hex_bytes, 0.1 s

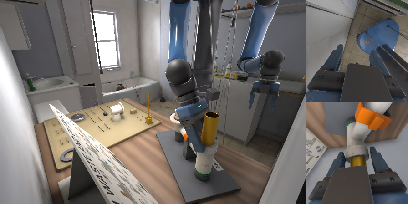R 153 277 349, 35 86 -37, 72 0 69, 66. L 507 297 620, -3 99 -12, -77 5 64, 70. Base. Camera 1268, 0 39 92, 100 1 0

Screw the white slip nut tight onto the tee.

8047E88046B68025DC4D7800800800800800800416800800800
